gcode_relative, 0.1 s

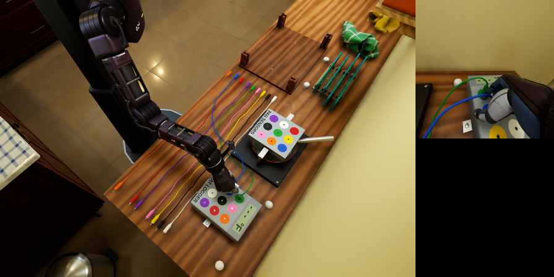R 531 -503 92, 40 14 -91, 35 -94 1, 13, tips 13 21 105, 13 57 105, 6 36 58, -8 34 55, -18 33 50. Base. Camera 476 -764 942, -7 46 -89, 99 12 -2

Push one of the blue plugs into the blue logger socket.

G91 G1 X-0.5 Y-0.7 Z-2.1 A0.0 B0.0 C0.0 S12.6
M100 (middle) -0.8 -0.3 -1.3
